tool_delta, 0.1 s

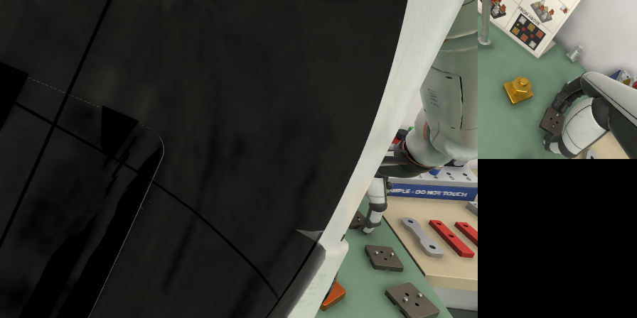R 277 339 441, 0 100 0, -10 0 99, 59, tips 21 25 177, 33 106 178, 9 105 178, -14 57 94, -30 55 84. Base. Camera 1180, 0 40 92, 100 1 0

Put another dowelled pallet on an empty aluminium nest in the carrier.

R500499504500500500491t501504500i500494500m500495500r500500499l500500500 B500500500
